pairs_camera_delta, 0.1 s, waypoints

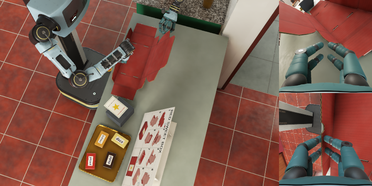R -119 -208 1813, -24 15 96, 92 34 18, 0, tips 18 -10 131, 19 3 128, -19 4 129, -19 -9 131. L 152 -378 1873, -40 88 27, -57 -46 67, 9, tips 19 13 131, 19 -12 131, -19 -13 131, -19 13 131. Base. Camera 1685, 0 -35 -94

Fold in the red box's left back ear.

R: position x=-1 y=+3 z=+5 rotation rx=-0.3 ry=+0.5 rz=+0.3 grip=+1 thumb thumb_x=+0 thumb_y=+21 thumb_z=-11 index index_x=+0 index_y=-22 index_z=-14 middle middle_x=+0 middle_y=-26 middle_z=-16 ring ring_x=+0 ring_y=+31 ring_z=-20 | L: position x=+4 y=+2 z=+10 rotation rx=+0.1 ry=+15.5 rz=+3.4 grip=+1 thumb thumb_x=+0 thumb_y=+1 thumb_z=+0 index index_x=+0 index_y=+0 index_z=+0 middle middle_x=+0 middle_y=+0 middle_z=+0 ring ring_x=+0 ring_y=+0 ring_z=+0 | base forward=+0 left=+0 turn_left=+0.0
